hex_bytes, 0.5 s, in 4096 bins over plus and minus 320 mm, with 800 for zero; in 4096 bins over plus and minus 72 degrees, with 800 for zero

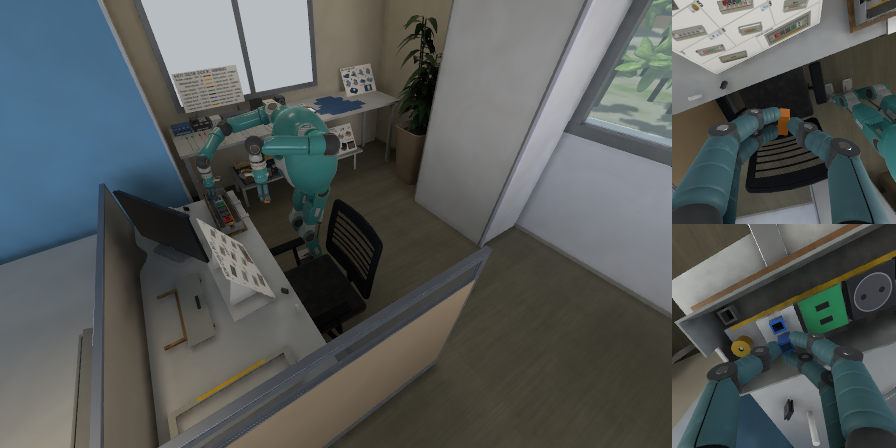R -770 993 1401, -1 100 -2, 19 -2 -98, 4, tips 0 -12 145, 12 14 146, -12 5 146. L -320 699 981, -1 100 -1, -16 1 99, 7, tips 0 11 145, 12 -12 146, -12 -13 146. Base. Camera 1815, -2 66 75, 100 3 0

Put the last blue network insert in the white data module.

7FD800832800800800FFF800800800800800800800800800800800800800800800FFF800800800800800800800800800800800800
